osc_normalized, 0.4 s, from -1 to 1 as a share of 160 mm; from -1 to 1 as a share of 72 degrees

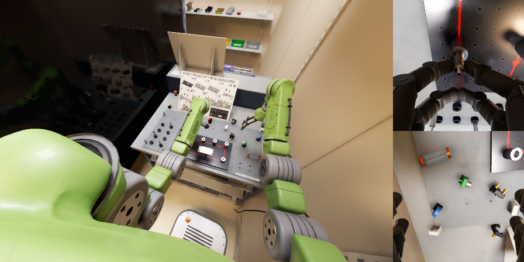R 631 -101 203, 0 0 -100, 0 100 0, 126, tips 18 -74 147, 18 74 147, -18 74 147, -18 -74 147. L 552 264 84, -2 25 -97, -100 -9 0, 8, tips 18 12 146, 18 -12 146, -18 -6 144, -18 6 144. Base. Camera 104 29 763, 56 24 -80, 39 -92 0

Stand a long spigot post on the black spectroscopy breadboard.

[0.000, 0.000, 0.000, 0.000, 0.000, 0.000, -1.00, 0.000, 0.000, 0.000, 0.000, 0.000, 0.000, 0.000, 0.000, 0.000, 0.000, 0.000, 0.000, 0.000, 0.000, 0.000, 0.000, 0.000, 0.000, 0.77, 0.001, 0.042, 0.010, 0.000, -0.046, 0.012, 0.000, -0.043, 0.010, 0.000, 0.043, 0.010, 0.000, 0.000, 0.000]
